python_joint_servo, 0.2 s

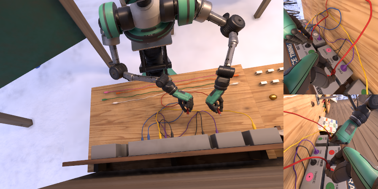R joints 44 8 -57 96 12 -46 -24, 544 152 171, 76 6 -64, 12 96 24, 2, tips 15 35 123, 16 58 125, 7 45 63, -10 43 56, -22 41 51. L joints 30 61 -26 108 60 -54 -75, 566 314 167, 71 36 -60, -17 92 35, 1, tips 14 -36 124, 16 -58 125, 7 -45 63, -10 -43 56, -22 -42 51. Torso joints 290. Base. Camera 750 26 1021, -37 -14 -92, 8 98 -18
right.servo_j([0.772, 0.144, -0.996, 1.672, 0.217, -0.797, -0.426])
right.gripper.move(0.002)
right.move_thumb(0.015, 0.035, 0.123)
right.move_index(0.016, 0.058, 0.125)
right.move_middle(0.007, 0.045, 0.063)
right.move_ring(-0.010, 0.043, 0.056)
right.move_little(-0.022, 0.041, 0.051)
left.servo_j([0.520, 1.067, -0.446, 1.890, 1.045, -0.948, -1.305])
left.gripper.move(0.001)
left.move_thumb(0.014, -0.036, 0.124)
left.move_index(0.016, -0.058, 0.125)
left.move_middle(0.007, -0.045, 0.063)
left.move_ring(-0.010, -0.043, 0.056)
left.move_little(-0.022, -0.042, 0.051)
torso.move(0.290)
base.move(0.000, 0.000, 0.000)

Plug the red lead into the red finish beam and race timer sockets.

right.servo_j([0.924, 0.115, -1.057, 1.419, 0.499, -0.580, -0.597])
right.gripper.move(0.000)
right.move_thumb(0.016, 0.049, 0.119)
right.move_index(0.018, 0.044, 0.119)
left.servo_j([0.685, 0.954, -0.518, 1.684, 1.190, -1.025, -1.605])
left.gripper.move(0.000)
left.move_thumb(0.016, -0.051, 0.118)
left.move_index(0.019, -0.044, 0.119)
